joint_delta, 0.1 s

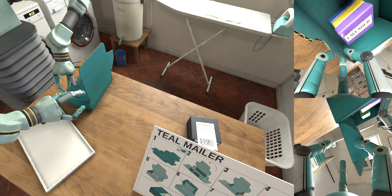R joints 68 48 -71 85 -64 51 69, 603 -124 970, 27 88 -39, -46 48 75, 63, tips 0 -39 146, 34 19 147, -35 20 147. L joints 97 19 -116 113 -126 45 91, 460 -58 872, 20 -48 -86, 97 0 23, 0, tips 0 10 146, 4 -4 145, -5 -3 146. Torso joints 338. Base. Camera 962 -356 1466, -17 56 -81, 93 35 5

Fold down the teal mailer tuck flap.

R599504454505436558539482t500511500i490494500m511494500 L495497497496494502504531t500475483i473518474m531518471 B500500500
